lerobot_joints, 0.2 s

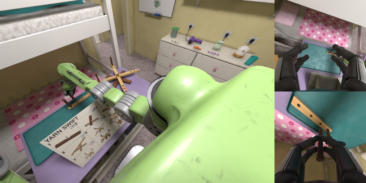R joints -6 58 11 28 43 -93 -102, 777 -56 158, 30 30 -90, -71 71 0, 0, tips 18 -8 146, 18 4 147, -18 14 147, -18 -14 147. L joints -1 48 70 17 44 -126 149, 723 192 481, 57 0 -82, 20 -97 15, 65, tips 18 40 146, 18 -41 146, -18 -41 147, -18 41 146. Torso joints 669. Base. Head -50 52. Camera 84 -57 749, 39 -47 -79, -77 -64 0
{"right_j1.pos": -6.2, "right_j2.pos": 58.3, "right_j3.pos": 11.4, "right_j4.pos": 28.0, "right_j5.pos": 43.4, "right_j6.pos": -92.8, "right_j7.pos": -101.6, "right_grip.pos": 0, "right_thumb_x.pos": 18.4, "right_thumb_y.pos": -8.4, "right_thumb_z.pos": 146.3, "right_index_x.pos": 18.4, "right_index_y.pos": 4.2, "right_index_z.pos": 146.6, "right_middle_x.pos": -18.4, "right_middle_y.pos": 14.4, "right_middle_z.pos": 147.3, "right_ring_x.pos": -18.4, "right_ring_y.pos": -14.1, "right_ring_z.pos": 147.3, "left_j1.pos": -0.5, "left_j2.pos": 48.4, "left_j3.pos": 70.4, "left_j4.pos": 17.0, "left_j5.pos": 44.2, "left_j6.pos": -125.7, "left_j7.pos": 149.1, "left_grip.pos": 52, "left_thumb_x.pos": 18.4, "left_thumb_y.pos": 40.5, "left_thumb_z.pos": 146.3, "left_index_x.pos": 18.4, "left_index_y.pos": -40.7, "left_index_z.pos": 146.1, "left_middle_x.pos": -18.4, "left_middle_y.pos": -41.0, "left_middle_z.pos": 146.8, "left_ring_x.pos": -18.4, "left_ring_y.pos": 40.7, "left_ring_z.pos": 146.1, "t1.pos": 669.4, "forward.pos": 0.0, "left.pos": 0.0, "turn_left.pos": 0.0, "pan.pos": -50.2, "tilt.pos": 52.0}

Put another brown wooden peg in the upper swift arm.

{"right_j1.pos": -6.2, "right_j2.pos": 58.0, "right_j3.pos": 11.7, "right_j4.pos": 28.2, "right_j5.pos": 43.5, "right_j6.pos": -93.0, "right_j7.pos": -101.5, "right_grip.pos": 0, "right_thumb_x.pos": 18.4, "right_thumb_y.pos": -5.0, "right_thumb_z.pos": 144.9, "right_index_x.pos": 18.4, "right_index_y.pos": -0.8, "right_index_z.pos": 144.6, "right_middle_x.pos": -18.4, "right_middle_y.pos": 7.0, "right_middle_z.pos": 145.0, "right_ring_x.pos": -18.4, "right_ring_y.pos": -6.8, "right_ring_z.pos": 145.0, "left_j1.pos": -0.5, "left_j2.pos": 48.4, "left_j3.pos": 70.4, "left_j4.pos": 17.0, "left_j5.pos": 44.2, "left_j6.pos": -125.7, "left_j7.pos": 149.1, "left_grip.pos": 52, "left_thumb_x.pos": 18.4, "left_thumb_y.pos": 40.6, "left_thumb_z.pos": 146.3, "left_index_x.pos": 18.4, "left_index_y.pos": -41.0, "left_index_z.pos": 146.1, "left_middle_x.pos": -18.4, "left_middle_y.pos": -41.2, "left_middle_z.pos": 146.8, "left_ring_x.pos": -18.4, "left_ring_y.pos": 41.0, "left_ring_z.pos": 146.1, "t1.pos": 669.4, "forward.pos": -0.1, "left.pos": -0.2, "turn_left.pos": 0.0, "pan.pos": -50.2, "tilt.pos": 52.0}
